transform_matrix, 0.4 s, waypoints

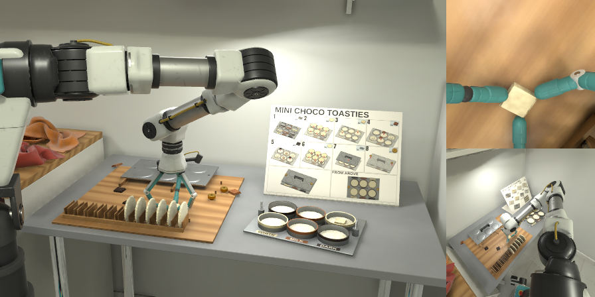R 300 -447 747, 0 0 -100, -92 39 0, 32, tips 0 -21 166, 21 11 167, -20 10 167. Base. Camera -1042 -249 1421, 92 -24 -32, -25 -97 1
matrix: -0.387 -0.922 -0.001 0.300 -0.922 0.387 0.000 -0.447 0.000 0.001 -1.000 0.747; gripper: 0.032; thumb: 0.000 -0.021 0.166; index: 0.021 0.011 0.167; middle: -0.020 0.010 0.167
base: 0.000 0.000 0.000

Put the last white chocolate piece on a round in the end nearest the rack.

matrix: -0.443 -0.896 0.000 0.295 -0.896 0.443 0.003 -0.456 -0.003 0.001 -1.000 0.788; gripper: 0.017; thumb: 0.000 -0.020 0.165; index: 0.015 0.009 0.165; middle: -0.014 0.009 0.165
